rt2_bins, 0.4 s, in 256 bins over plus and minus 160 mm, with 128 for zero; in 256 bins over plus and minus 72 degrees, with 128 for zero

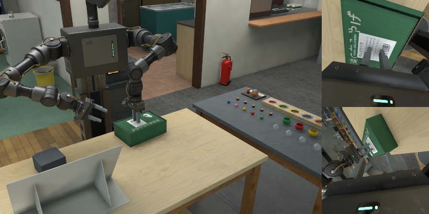R 421 -129 162, 21 82 -52, -26 -47 -84, 60. L 455 61 97, 3 1 -100, -99 -13 -3, 23. Base. Camera 1807 -600 916, -77 47 -44, 52 85 0

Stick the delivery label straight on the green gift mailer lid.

0 129 126 129 127 128 129 116 134 129 127 128 128 128 53 128 128 128
